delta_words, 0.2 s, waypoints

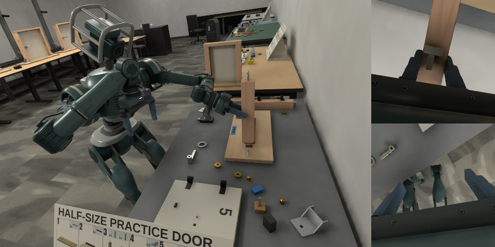R -210 363 705, 0 100 0, -60 0 -80, 110. L 187 439 838, 86 43 -27, 29 2 96, 40. Base. Camera 1378, -7 48 88, 99 14 0

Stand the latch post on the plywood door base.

R right 0 L right 3 down 4 away 5 tipaway 0 close 10 B500500500
